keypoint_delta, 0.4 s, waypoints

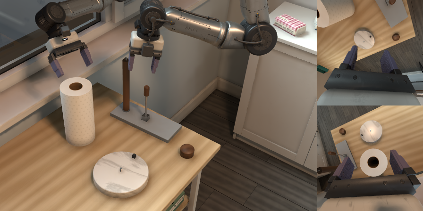R -231 762 1106, 46 71 -54, -76 0 -65, 94. L -17 737 1089, -14 98 -10, 98 15 9, 61. Base. Camera 1843, 3 63 77, 100 -5 0

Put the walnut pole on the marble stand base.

R500500500 L452512587503492464540513562 B500500500
